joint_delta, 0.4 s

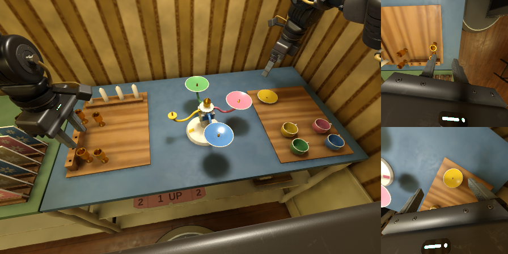R joints 106 30 -127 48 -69 31 -109, 681 -435 955, 12 6 -99, 64 -76 3, 110. L joints 134 32 -126 131 -59 21 -100, 411 234 1011, 0 0 -100, -97 24 0, 38. Torso joints 691. Base. Camera 122 -12 1378, 59 -9 -80, -16 -99 0

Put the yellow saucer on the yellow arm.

R402539530442583477547500 L500500500500500500499500 B500500500
